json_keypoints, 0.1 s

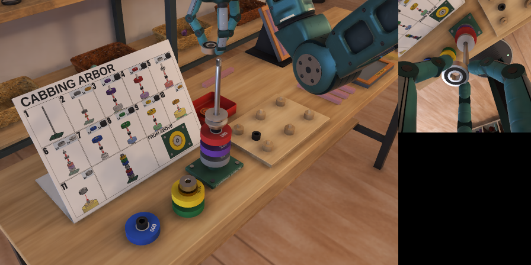R 532 -86 349, 1 0 -100, -95 -32 -1, 32, tips 0 -28 152, 12 7 148, -26 15 152. Base. Camera 78 521 694, 50 -61 -61, -77 -64 0
{"arm": {"points": [530.5, -86.2, 469.5, 556.4, -78.1, 349.8, 507.6, -94.8, 349.2], "thumb": [0.0, -27.8, 152.4], "index": [12.5, 7.2, 147.9], "middle": [-26.1, 15.1, 152.1]}, "base": [0.0, 0.0, 0.000]}

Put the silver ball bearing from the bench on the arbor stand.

{"arm": {"points": [516.3, -87.8, 469.4, 533.6, -81.9, 349.4, 498.6, -93.7, 349.4], "thumb": [0.0, -18.2, 149.1], "index": [12.5, 7.5, 147.2], "middle": [-11.2, 10.1, 147.1]}, "base": [-0.1, 0.0, 0.000]}
